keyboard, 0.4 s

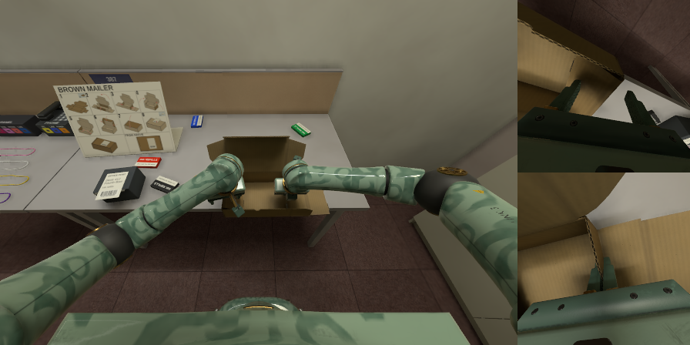R 108 576 357, 0 94 34, 100 0 1, 2. L -116 525 303, -17 96 22, -95 -10 -30, 80. Base. Head 0 52. Camera 1343, 0 78 62, 100 0 0

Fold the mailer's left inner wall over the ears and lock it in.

R> x2 L> a3 r3 w10 k2 e13 j6 x1
